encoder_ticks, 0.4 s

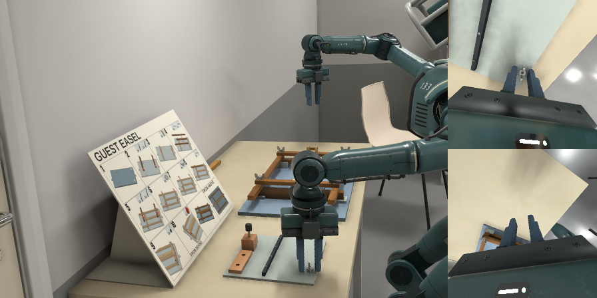R joints 124 49 -112 90 -68 96 88, 482 -283 975, 0 -1 -100, -77 -64 1, 24. L joints 81 88 -85 73 -89 86 -91, 367 633 801, 0 0 -100, -97 -24 0, 22. Torso joints 256. Base. Camera 214 1632 1323, 30 -92 -26, -95 -29 -6
3461,2600,779,3067,1269,3136,3050,24,2975,3046,1079,2879,1033,3028,1017,22,256,0,0,2048

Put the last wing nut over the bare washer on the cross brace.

3461,2600,779,3067,1269,3136,3050,24,2974,3046,1079,2879,1033,3028,1017,0,256,0,0,2048
